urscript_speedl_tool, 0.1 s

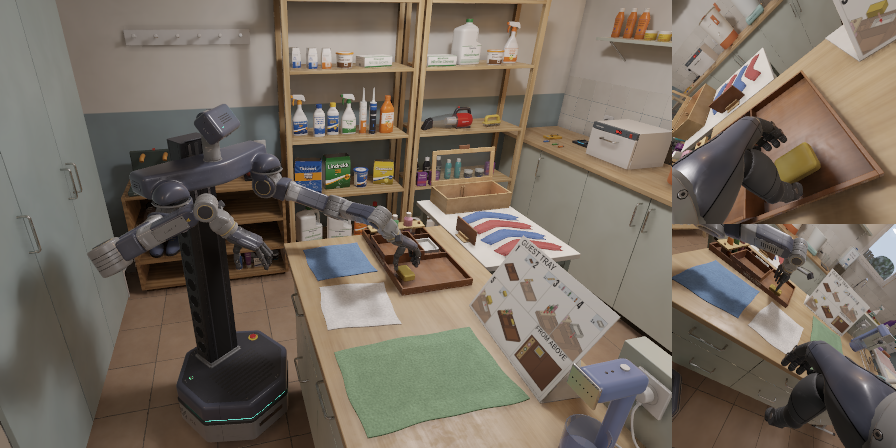R -256 724 1171, 0 100 0, 99 0 17, 68, tips 15 6 124, 21 88 126, 4 88 125, -12 89 122, -28 91 109. L 270 871 1404, 0 100 0, -94 0 -33, 65, tips 15 -7 125, 21 -87 125, 4 -87 125, -13 -88 121, -28 -89 109. Base. Camera 927, 0 45 90, 100 -1 0

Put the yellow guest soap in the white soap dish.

speedl(in_tool([0.000, 0.000, 0.000, 0.00, 0.00, 0.00]), a=5) # right
rq_move(76) # right
set_thumb([0.000, 0.000, 0.000]) # right
set_index([0.000, 0.000, 0.000]) # right
set_middle([0.000, 0.000, 0.000]) # right
set_ring([0.000, 0.000, 0.000]) # right
set_little([0.000, 0.000, 0.000]) # right
speedl(in_tool([-0.001, -0.001, 0.060, 0.02, -0.09, -0.09]), a=5) # left
rq_move(81) # left
set_thumb([0.000, 0.000, 0.000]) # left
set_index([0.000, 0.000, 0.000]) # left
set_middle([0.000, 0.000, 0.000]) # left
set_ring([0.000, 0.000, 0.000]) # left
set_little([0.000, 0.000, 0.000]) # left
set_base([0.000, 0.000, 0.00])
